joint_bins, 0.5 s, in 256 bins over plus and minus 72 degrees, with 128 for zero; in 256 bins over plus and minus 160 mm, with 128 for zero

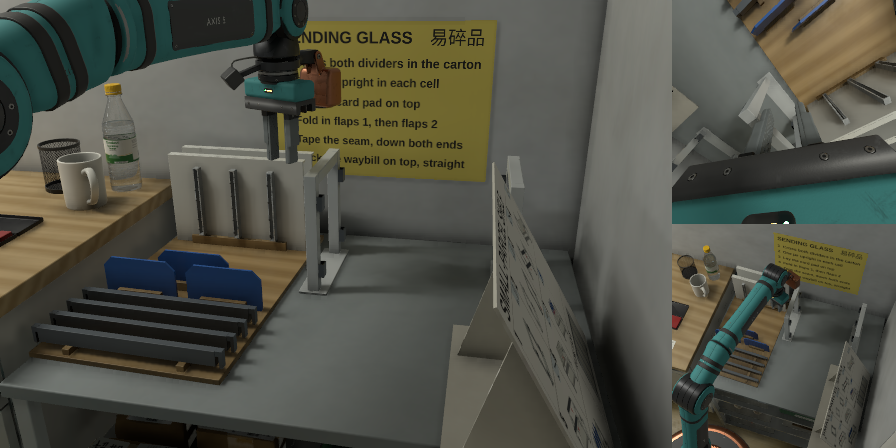R joints -13 11 78 0 90 11, 756 165 237, 0 0 -100, -4 100 0, 30. Base. Camera 33 -552 509, 71 60 -36, 64 -77 -2

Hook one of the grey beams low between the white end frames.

120 113 155 128 117 192 69 128 128 128
